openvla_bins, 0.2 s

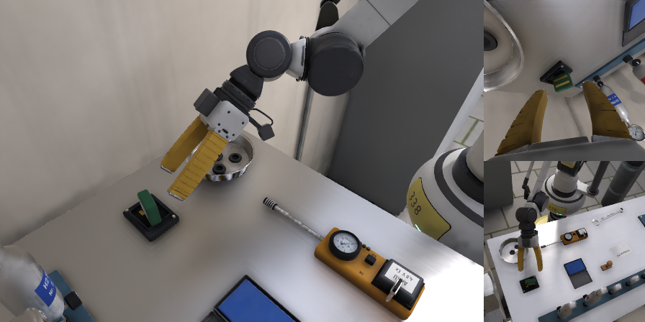R -121 33 561, -63 77 14, 34 43 -84, 74. Camera 492, 2 -74 -68

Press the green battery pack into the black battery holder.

129 131 131 148 123 119 169
